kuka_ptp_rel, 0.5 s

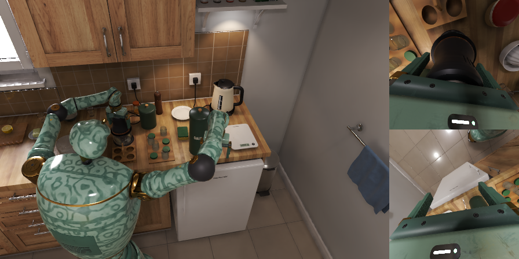R joints 27 136 -20 107 163 -100 29, 319 -498 257, 0 0 -100, 0 100 0, 110. L joints 114 16 -101 70 -108 106 11, 573 84 133, 1 -1 -100, 13 99 -1, 110. Torso joints 297. Base. Camera -591 -523 1215, 74 10 -67, 16 -99 2

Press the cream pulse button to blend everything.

; hold
